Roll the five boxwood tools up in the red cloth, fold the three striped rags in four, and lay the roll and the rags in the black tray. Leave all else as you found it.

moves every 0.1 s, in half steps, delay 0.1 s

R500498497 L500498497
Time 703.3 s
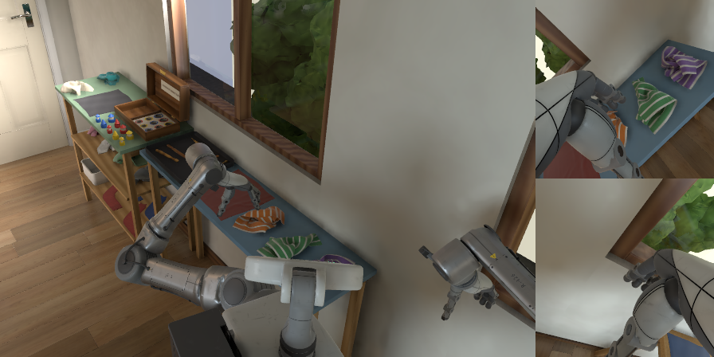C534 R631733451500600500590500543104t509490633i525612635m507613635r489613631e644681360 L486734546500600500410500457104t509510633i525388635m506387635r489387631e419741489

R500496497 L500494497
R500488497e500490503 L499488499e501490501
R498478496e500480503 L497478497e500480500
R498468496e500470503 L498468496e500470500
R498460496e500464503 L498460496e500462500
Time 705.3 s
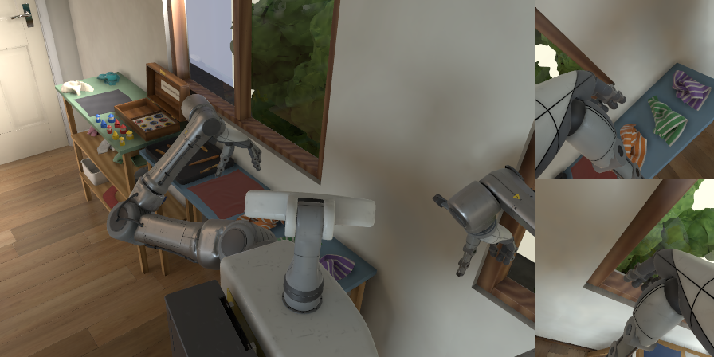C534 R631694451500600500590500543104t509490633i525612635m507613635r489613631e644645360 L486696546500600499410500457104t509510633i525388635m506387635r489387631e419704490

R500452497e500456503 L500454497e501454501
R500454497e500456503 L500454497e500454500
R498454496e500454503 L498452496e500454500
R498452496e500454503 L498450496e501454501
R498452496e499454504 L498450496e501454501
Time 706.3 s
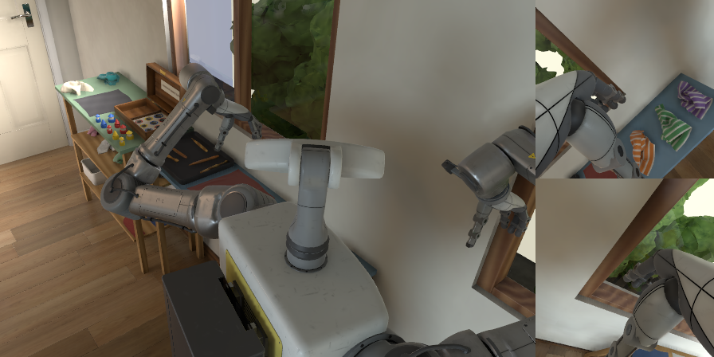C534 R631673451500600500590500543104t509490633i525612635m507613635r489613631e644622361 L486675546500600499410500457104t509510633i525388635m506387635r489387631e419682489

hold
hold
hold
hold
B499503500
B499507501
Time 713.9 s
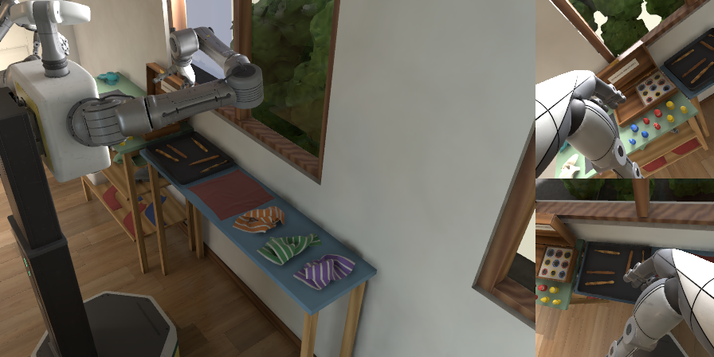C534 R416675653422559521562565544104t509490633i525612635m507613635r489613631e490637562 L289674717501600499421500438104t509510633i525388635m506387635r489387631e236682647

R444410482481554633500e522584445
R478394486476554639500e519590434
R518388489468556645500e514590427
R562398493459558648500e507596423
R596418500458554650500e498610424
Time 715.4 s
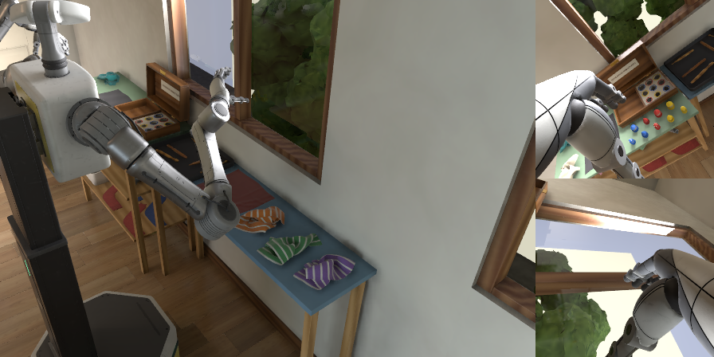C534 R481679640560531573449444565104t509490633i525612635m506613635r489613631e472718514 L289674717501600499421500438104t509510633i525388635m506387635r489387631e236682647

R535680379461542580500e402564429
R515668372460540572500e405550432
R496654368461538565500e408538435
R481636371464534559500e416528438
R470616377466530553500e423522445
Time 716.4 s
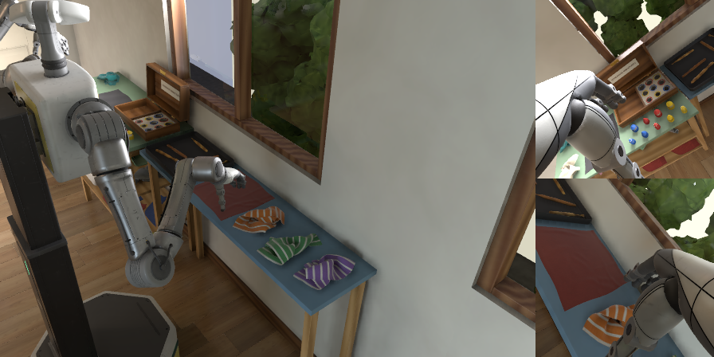C534 R475748580509599508540489591104t509490633i525612635m506613635r489613631e429736482 L289674717501600499421500438104t509510633i525388635m506387635r489387631e236681648

R479524457488508516500e479500487
R487512475492506509500
hold
R500502497499500501500
R501500499
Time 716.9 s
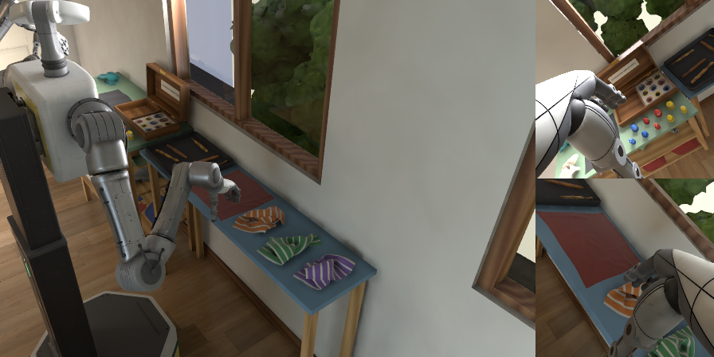C534 R470753572500600500545500589104t509490633i525612635m506613635r489613631e424736478 L289674717501600500421500438104t509510633i525388635m506387635r489387631e236681648

hold
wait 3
R501500496
hold
hold
hold
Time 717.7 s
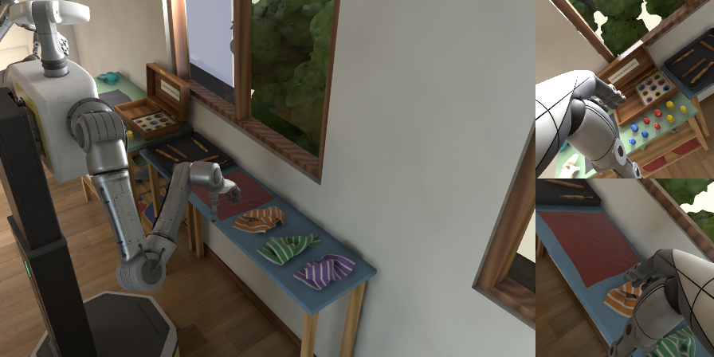C534 R470753572500600500545500589104t509490633i525612635m506613635r489613631e424736478 L289674717501600500421500438104t509510633i525388635m506387635r489387631e236681648

L503502497t500497501i500503501m500503500r500504500
L508506497t501493501i500507501m500507500r500507500
L518510495t502490500i500510500m500510500r500510500
L525516493500498500500t502490500i500510500m500511500r500510500
L532524491t501491499i500509499m500511500r500510500
L538528491500498500500t501491500i500509500m500511500r500510500
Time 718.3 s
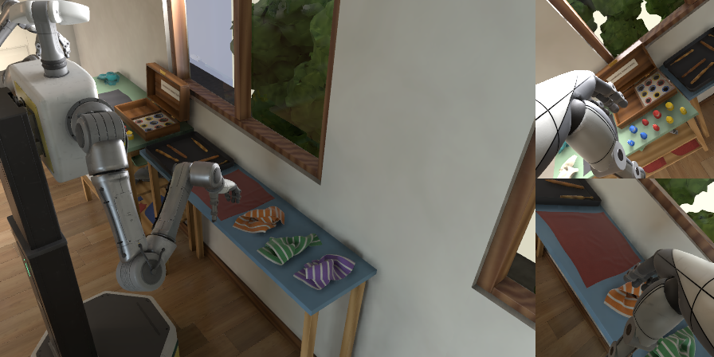C534 R470753572500600500545500589104t509490633i525612635m506613635r489613631e424736478 L292677716500600499422500438085t510499634i525399636m506398635r489397631e236683647

L546534490500498500500t502490500i500510500m500511500r500511500
L550538488500496500500t502490500i500510500m500511500r500511500
L557544487501496499500t502489500i500511500m500511500r500511500
L562548488501496499500t502490500i500511500m500511500r500511500
L567552487t502491500i500511500m500507500r500510500
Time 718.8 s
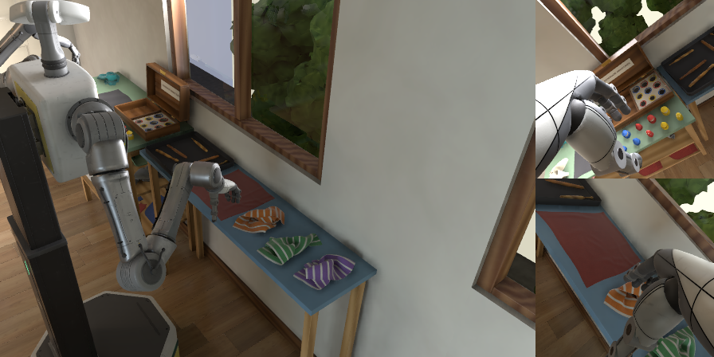C534 R470753572500600500545500589104t509490633i525612635m506613635r489613631e424736478 L304687715500600499423500436053t513484634i525414636m506415635r489414631e238687647

L564548488501496499500t501492500i500505500m500505500r500505500e509514505
L542530492503494500500t500498500i500504500m500504500r500503500e466428481
L522514496t500498500e436324464
L516512491500502500500i500503500m500501500e447298472
L513510488t501491498i500506498m500502499r500501500e478374486
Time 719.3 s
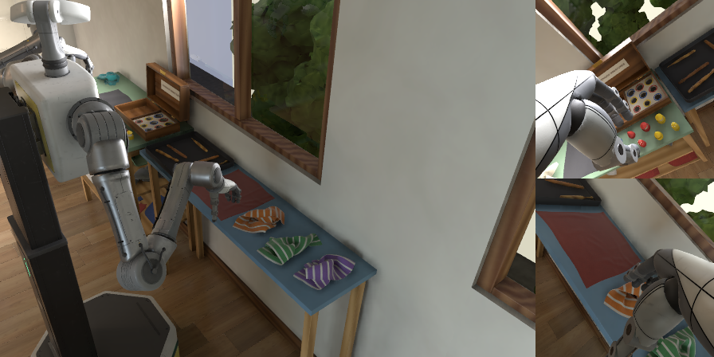C534 R470753572500600500545500590104t509490633i525612635m506613635r489613631e424736478 L317697713500600500426500433034t514475634i525425636m506425635r489424631e233674645

L508506494500502497500t500499500i500500499m501500500e494450492
L504500501i500498500m500499500
L500500500499500499500m500499500
hold
R500498497
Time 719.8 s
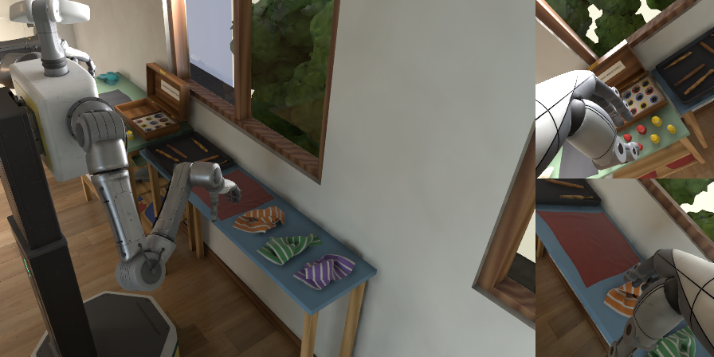C534 R470753572500600500545500589104t509490633i525612635m506613635r489613631e424736478 L320699712500600499425500434031t515473634i525426635m507425635r489425631e230657644

hold
hold
hold
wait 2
L500496497
hold
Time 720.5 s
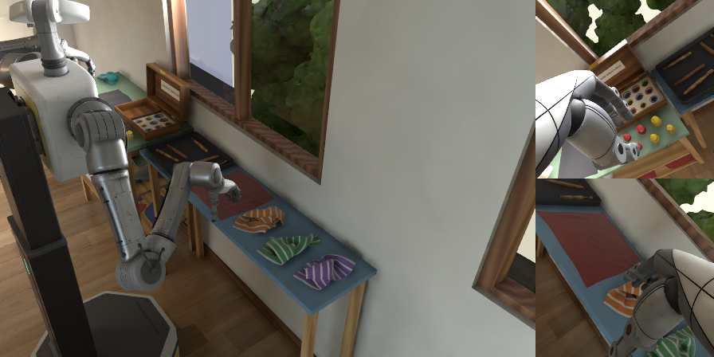C534 R470753572500600500545500589104t509490633i525612635m506613635r489613631e424736478 L319699712501600499425500434032t515474634i525426635m507425635r489425631e230657644

hold
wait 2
L499504499
L495514503500496500500e500524497
L492526506500492500500e504542501
L492538509497490500500e507558504
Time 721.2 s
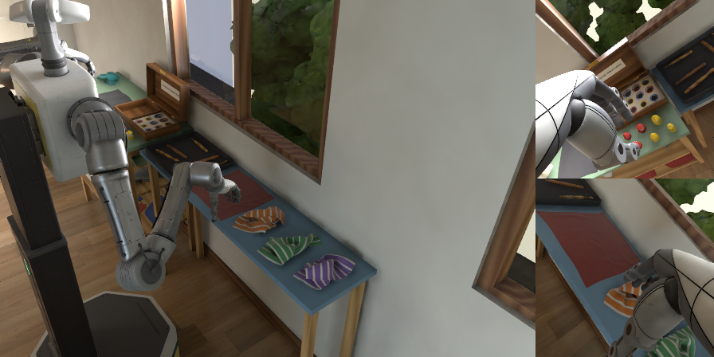C534 R470753572500600500545500589104t509490633i525612635m506613635r489613631e424736478 L319700713501600499426500433032t515474634i525426635m507425635r489425631e230658643

L494548513497488500500e512572505
L501558514497486500500e519588506
L510572509496484502500e526606507
L526580507496486502500e539614513
L544586504494486500500e552618520
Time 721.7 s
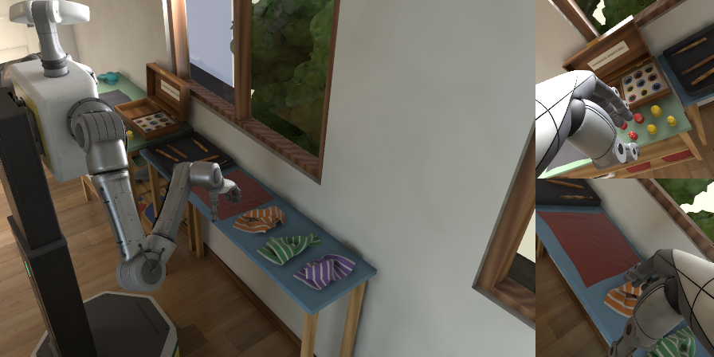C534 R470753572500600500545500590104t509490633i525612635m506613635r489613631e424736478 L319716716501600495435497424032t515474634i525425635m507425635r489425631e234679645

L564586500494488500500e568622526
L585582495496492502500e581622532
L606574489496494502500e596616537
L621564481e609608537
L633548476e618596538
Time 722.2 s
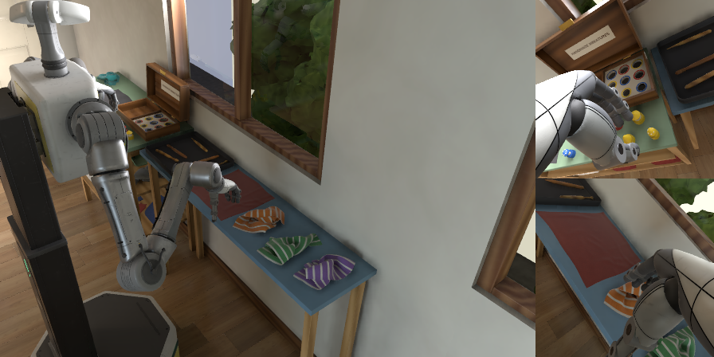C534 R470753572500600500545500589104t509490633i525612635m506613635r489613631e424736478 L340738716500599490442492419032t515474634i525425635m507425635r489425631e253710652

L638532470501502501500e623584539
L638516465504504501500e624568538
L631504461507506501500e618554533
L621492460508506499500e611540529
L607484461510506498500e599530524
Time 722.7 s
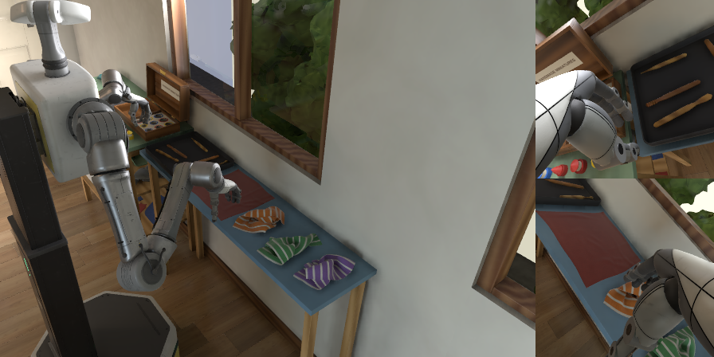C534 R471753572500600500545500589104t509490633i525612635m506613635r489613631e424736478 L376744708499600493439494421032t515474634i525425635m507425635r489425631e284730663

L590482465508504497500
L568482472507504498500
L545484479504504498500
L526490486503502497500
L508496494
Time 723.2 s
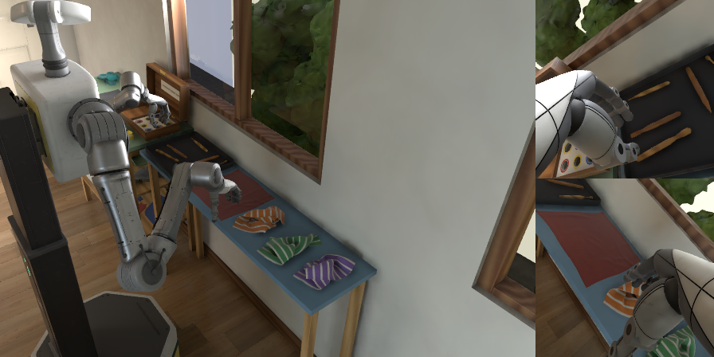C534 R471753572500600500545500589104t509490633i525612635m506613635r489613631e424736478 L396740701499600500437499423032t515474634i525425635m507425635r489425631e305735668

hold
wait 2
L499498499
hold
L499500499t500498500i500502500m500502500r500502500
L499506499t500494499i500503500m500501500
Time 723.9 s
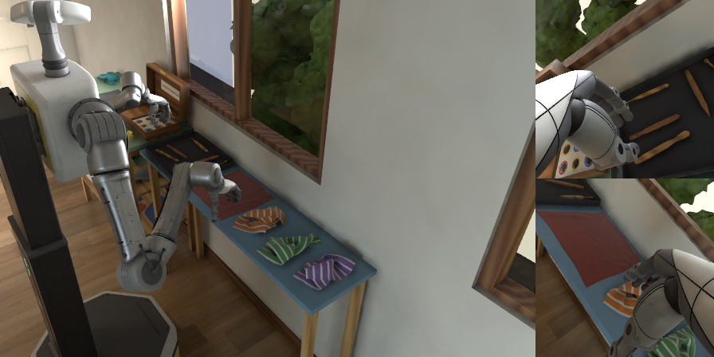C534 R471753572500600500545500589104t509490633i525612635m506613635r489613631e424736478 L396740701500600500437500423032t515474634i525425635m507425635r489425631e306736668

L499514501t500499500i500500501r500501500
L500522503t500497500i500501500m500501500
L499532504t501489497i499506498m500503499
L499538504t499500500i500502499m500500501
L500544506t499504501i500499501m500500501
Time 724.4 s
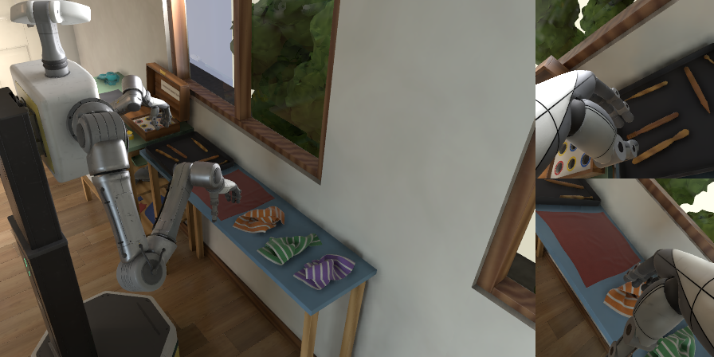C534 R471753572500600500545500589104t509490633i525612635m506613635r489613631e424736478 L396745702500600500437500423023t516468633i525429635m506427635r489426631e304736666

L503548505i501496501
L500552506500502500500
L500552506
L500552506
L500552506
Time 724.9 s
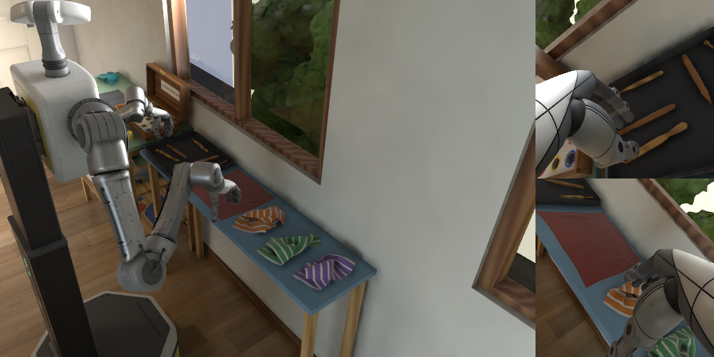C534 R470753572500600500545500589104t509490633i525612635m506613635r489613631e424736478 L397758704500600499436499423028t515471634i525427635m507427636r489426631e301738661

L500548506
L502546504
L500540503
L499534501
L499526501
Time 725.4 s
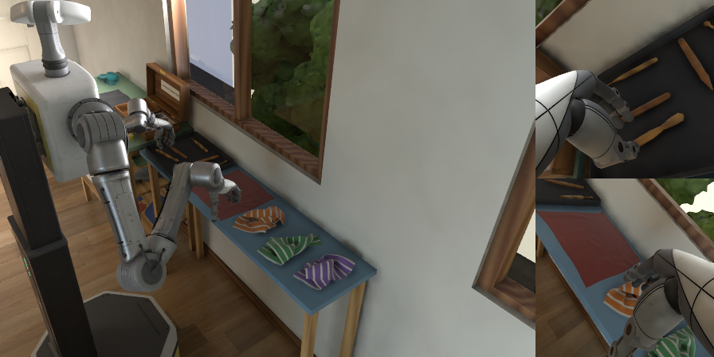C534 R470753572500600500545500589104t509490633i525612635m506613635r489613631e424736478 L398771705500600499436499423028t515471634i525427635m507427636r489426631e300740657

L499520499
L499516499
L499516499
L500516500
L499514499
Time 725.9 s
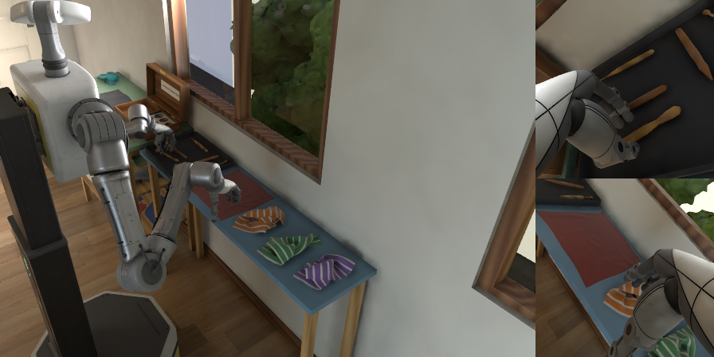C534 R470753572500600500545500589104t509490633i525612635m506613635r489613631e424736478 L398777705500600500436500423028t515471634i525427635m507427636r489426631e300741655

L499512499
L499510499
L499508499
L499506499
hold
